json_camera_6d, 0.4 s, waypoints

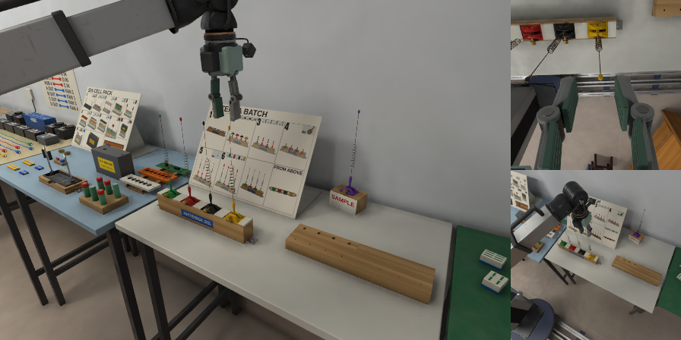R -64 -128 655, 4 90 43, 83 21 -51, 35. Base. Camera 476, -2 -91 -41
{"arm": {"position": [-0.064, -0.128, 0.655], "rotation": [0.552, -0.385, 0.740, 0.833, 0.208, -0.513], "gripper": 0.035}, "base": [0.000, 0.000, 0.000]}

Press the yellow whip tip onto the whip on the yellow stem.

{"arm": {"position": [-0.139, -0.186, 0.645], "rotation": [0.504, -0.673, 0.541, 0.831, 0.207, -0.517], "gripper": 0.038}, "base": [0.000, 0.000, 0.000]}
